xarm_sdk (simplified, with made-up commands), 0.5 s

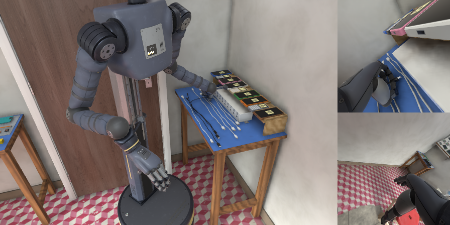R 340 -301 209, 0 0 -100, 99 17 0, 96, tips 15 -12 123, 21 106 124, 4 106 125, -13 107 122, -28 104 102. L 43 616 -3, -10 21 -97, 67 -71 -23, 0, tips 17 -39 104, 19 -57 107, 6 -46 63, -10 -43 56, -22 -42 51. Base. Camera 752 -673 830, -55 64 -54, 78 62 -5
right.set_servo_cartesian([340.1, -300.5, 209.0, -179.8, 0.1, 99.9])
right.set_gripper_position(850)
right.move_thumb(15.0, -12.1, 123.0)
right.move_index(21.1, 105.7, 124.2)
right.move_middle(3.9, 106.4, 125.3)
right.move_ring(-12.6, 106.8, 121.6)
right.move_little(-28.2, 104.4, 102.2)
left.set_servo_cartesian([43.0, 615.6, -2.6, -167.0, -4.0, 42.3])
left.set_gripper_position(0)
left.move_thumb(17.3, -38.7, 104.1)
left.move_index(18.5, -56.7, 107.3)
left.move_middle(6.2, -45.5, 62.7)
left.move_ring(-9.7, -43.3, 56.0)
left.move_little(-21.6, -41.7, 51.0)
base.move(0.0, 0.0, 0.0)

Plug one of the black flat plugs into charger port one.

right.set_servo_cartesian([339.9, -300.3, 209.1, -179.8, 0.1, 99.9])
right.move_thumb(14.9, -12.0, 123.1)
right.move_index(21.1, 105.6, 124.3)
right.move_middle(3.9, 106.3, 125.3)
right.move_ring(-12.6, 106.7, 121.6)
right.move_little(-28.2, 104.3, 102.2)
left.set_servo_cartesian([42.9, 615.5, -3.2, -167.0, -4.0, 42.4])
left.move_thumb(18.3, -41.3, 103.2)
left.move_index(19.5, -52.3, 104.8)
left.move_middle(6.2, -44.6, 64.7)
left.move_ring(-10.3, -42.9, 56.8)
left.move_little(-20.9, -41.2, 52.1)
